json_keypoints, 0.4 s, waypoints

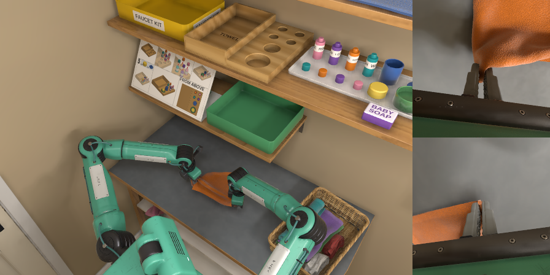R 571 57 59, 8 0 -100, -90 -42 -7, 5. L 539 292 90, 18 0 -98, -15 -99 -2, 9. Base. Camera -167 -389 1362, 54 45 -71, 61 -79 -4
{"right": {"points": [561.6, 57.3, 178.7, 582.0, 62.3, 60.0, 559.8, 52.0, 58.3]}, "left": {"points": [517.8, 292.5, 208.5, 537.2, 278.0, 90.1, 541.4, 306.3, 90.8]}, "base": [0.0, 0.0, 0.000]}

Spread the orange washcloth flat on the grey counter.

{"right": {"points": [505.5, 48.8, 177.3, 519.0, 49.6, 57.6, 499.3, 46.0, 57.0]}, "left": {"points": [493.6, 288.0, 206.8, 512.1, 276.3, 88.1, 521.8, 298.7, 90.0]}, "base": [0.0, -0.1, 0.000]}
